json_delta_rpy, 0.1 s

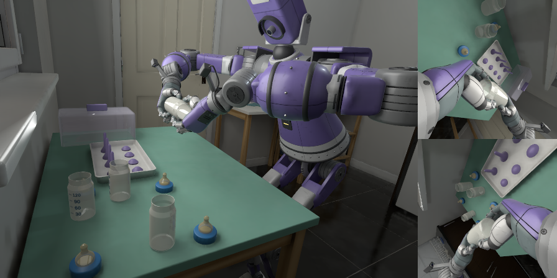R 486 -26 1000, -1 100 0, 42 1 -91, 44, tips 15 16 124, 24 75 125, 6 74 125, -10 40 59. L 486 31 1001, 1 -100 0, -42 0 91, 44, tips 15 -17 124, 24 -77 125, 7 -76 125, -10 -43 56. Base. Camera 750 676 1142, -46 -83 -30, -88 47 7

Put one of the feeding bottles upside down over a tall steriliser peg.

{"right": {"grip": 0.30, "thumb": {"thumb_x": 0.0, "thumb_y": -1.2, "thumb_z": 0.0}, "ring": {"ring_x": 0.0, "ring_y": 1.0, "ring_z": -1.9}}, "left": {"grip": 0.48, "thumb": {"thumb_x": -0.5, "thumb_y": 9.3, "thumb_z": 1.0}, "index": {"index_x": 0.5, "index_y": -5.0, "index_z": 0.5}, "middle": {"middle_x": 0.0, "middle_y": -5.2, "middle_z": 1.0}}}
